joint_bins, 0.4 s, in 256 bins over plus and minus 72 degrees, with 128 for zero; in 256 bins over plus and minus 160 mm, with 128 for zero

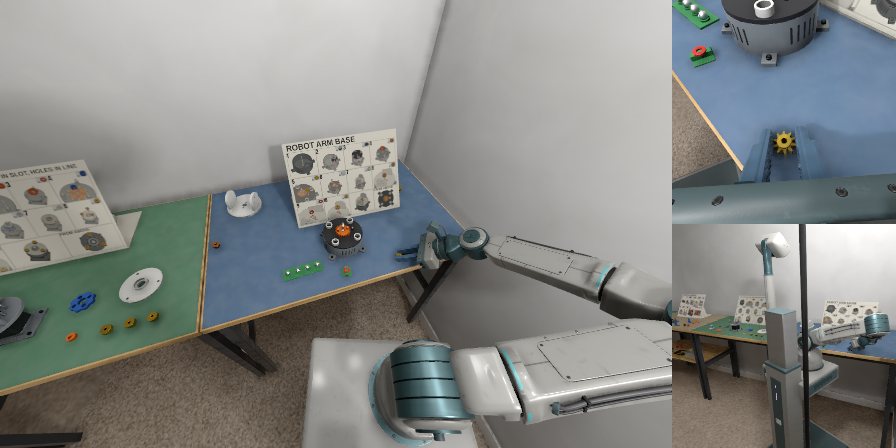R joints 89 67 71 129 -22 33 99, 434 -48 18, 25 73 -64, 95 -32 0, 22. Torso joints 483. Base. Head 2 48. Camera 2 153 643, 67 2 -74, 4 -100 0

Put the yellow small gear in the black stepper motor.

121 125 136 124 132 134 133 31 128 128 128 128 128 128
